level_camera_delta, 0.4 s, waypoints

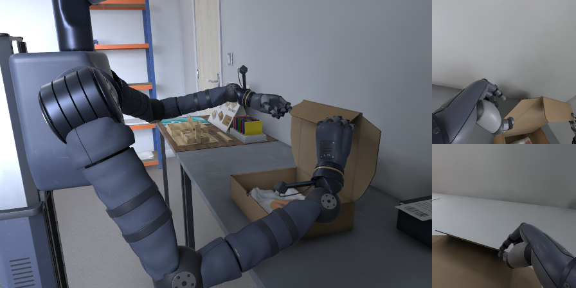R 285 169 784, 58 -15 80, -19 -98 -5, 0, tips 14 42 124, 16 55 126, 6 46 63, -10 43 56, -22 42 51. L 218 187 1125, 30 35 -89, -95 0 -32, 26, tips 15 -18 124, 15 -75 126, 6 -44 75, -10 -40 66, -21 -39 60. Base. Camera 433, -1 25 97, 100 4 0

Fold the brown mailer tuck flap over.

R507510500501501499500t504513495i503480492m500499501r500500500l500500500 L501501500500500500501t500500500i500500500m500500500r500500500l500500500 B500500500
